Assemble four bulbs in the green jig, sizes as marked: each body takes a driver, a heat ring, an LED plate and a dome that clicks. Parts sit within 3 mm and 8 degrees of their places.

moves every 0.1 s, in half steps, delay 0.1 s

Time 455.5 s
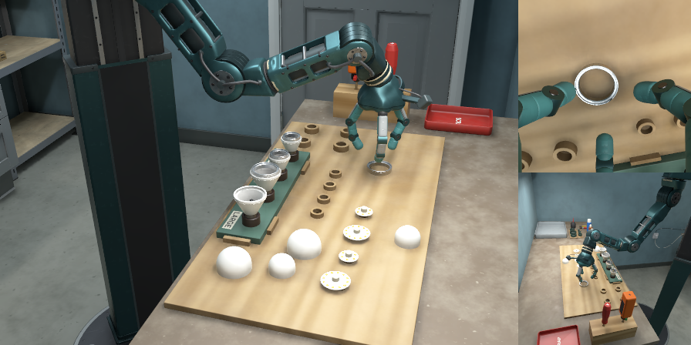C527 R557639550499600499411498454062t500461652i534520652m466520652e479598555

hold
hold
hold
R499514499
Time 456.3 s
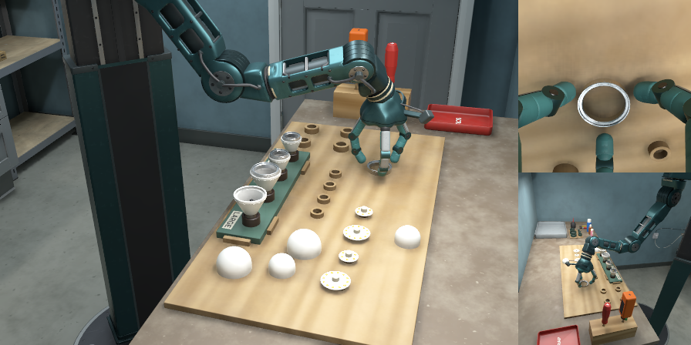C527 R558647550500600499412499453062t500461652i534520652m466520652e479598555

R500504500t500504500
Rt500504500i496498500m504498500
hold
Rt500510497i488493496m513493496
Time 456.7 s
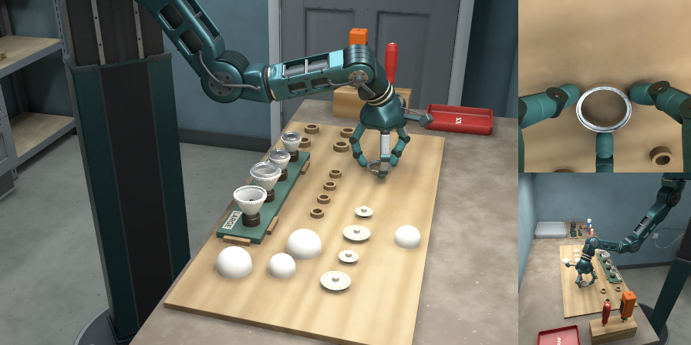C527 R558648550500600499412499453054t500465652i530518652m469518652e478599555

Rt500516495i481489492m520489492
Rt500513496i484491494m517490494
Rt500511497i486492495m514492495
R499494499t500509497i488493496m511494496
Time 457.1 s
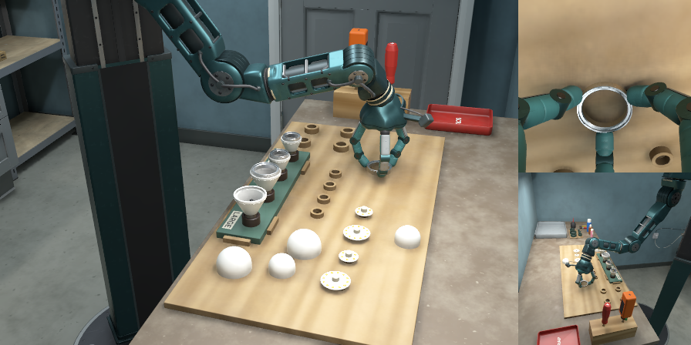C527 R558648550500600499412499453047t500468652i528516651m473516651e478599555

R496472496t500508498i489494497m510494497
R488452492500502500500i491494497m509495497
R468440476500508500500t500507498m508495497
R449440458501512501500i492495498m507496498
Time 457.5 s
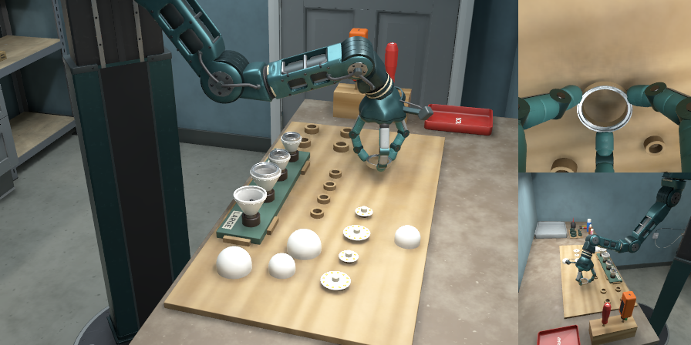C527 R557643550500600499411500454048t500468652i528516652m473516652e478599555

R436446449501516501500t500506498i493495498m506496498
R428456442500518500500i493495498
R424466438499520501500t500505499i493495498
R423474439500520503500i494495498m506497498
